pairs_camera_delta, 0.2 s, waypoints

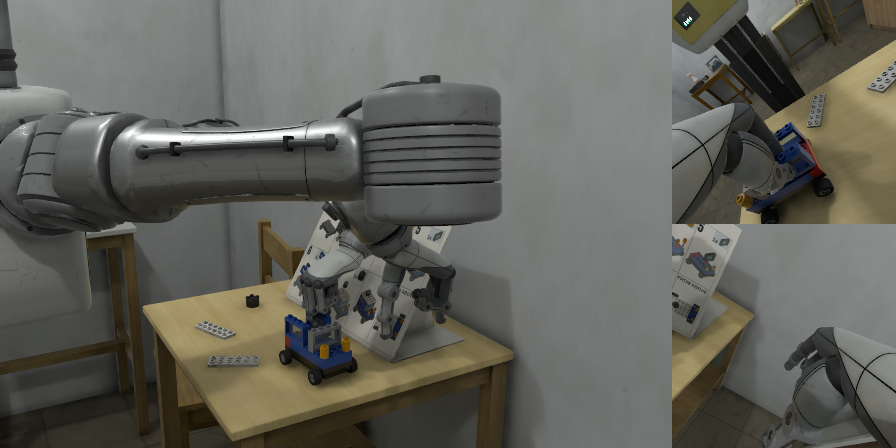R 113 141 939, -4 94 33, 88 -12 45, 56, tips 11 2 134, 16 100 136, 7 47 80, -11 43 71. L -32 185 1235, -5 98 19, 78 -8 62, 0, tips 18 -45 133, 18 -57 135, 7 -49 68, -11 -47 60. Base. Camera 566, 0 -97 -25

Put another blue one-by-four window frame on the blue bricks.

R: position x=+0 y=+0 z=+0 grip=-1 thumb thumb_x=+0 thumb_y=+0 thumb_z=+0 index index_x=+0 index_y=+1 index_z=+0 middle middle_x=+0 middle_y=+0 middle_z=+0 ring ring_x=+0 ring_y=+0 ring_z=+0 | L: position x=+0 y=+2 z=+0 grip=+1 thumb thumb_x=+4 thumb_y=-39 thumb_z=-23 index index_x=+8 index_y=+38 index_z=-25 middle middle_x=+0 middle_y=+0 middle_z=+0 ring ring_x=+0 ring_y=+1 ring_z=+1 | base forward=+0 left=-1 turn_left=+0.0
